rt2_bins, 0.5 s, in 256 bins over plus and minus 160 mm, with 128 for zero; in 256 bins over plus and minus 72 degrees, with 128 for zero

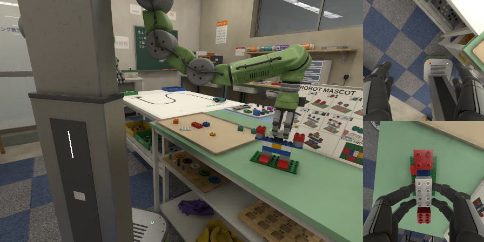R 99 -677 126, 0 0 -100, 94 -33 0, 29, tips 18 -22 146, 18 24 146, -18 23 146, -18 -22 146. L 397 229 242, 0 0 -100, 0 -100 0, 126, tips 18 74 147, 18 -74 147, -18 -74 147, -18 74 147. Base. Camera -630 -495 369, 92 25 -30, 27 -96 1

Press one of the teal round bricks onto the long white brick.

0 128 128 130 128 128 128 172 128 124 128 128 132 128 128 133 128 128 123 128 128 128 128 128 128 128 0 128 128 128 128 128 128 128 128 128 128 128 128 128 128 128
